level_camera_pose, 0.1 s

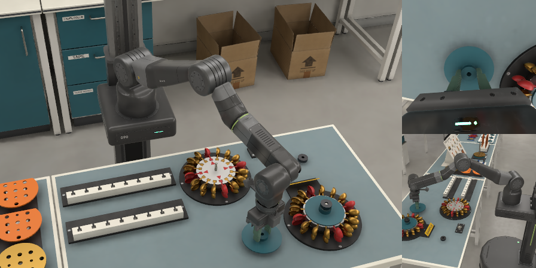R 225 1292 1050, 0 100 0, 77 0 64, 35. Base. Camera 1313, 2 65 76, 100 -3 0
R556823512500600500577500564035 B500500500

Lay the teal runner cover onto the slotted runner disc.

R556812513500600500577500564000
